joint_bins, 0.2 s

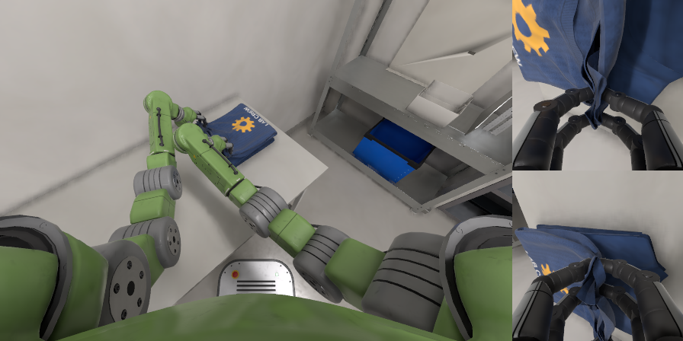R joints -46 28 35 40 110 115 53, 581 132 104, 46 -28 -84, -52 68 -51, 0, tips 18 -10 145, 18 6 142, -18 7 143, -18 -10 145. L joints 14 30 33 39 51 -94 -35, 739 267 103, 46 -28 -84, -52 68 -51, 3, tips 19 9 144, 18 -11 145, -18 -10 145, -18 8 143. Torso joints 690. Base. Head 0 58. Camera 104 2 722, 53 0 -85, 0 -100 0

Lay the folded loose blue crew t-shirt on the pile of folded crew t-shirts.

127 127 126 130 134 127 134 0 128 128 128 128 128 128 128 128 128 128 128 128 129 127 127 128 126 127 125 0 128 128 128 128 128 128 128 128 128 128 128 128 128 128 128 128 128 128
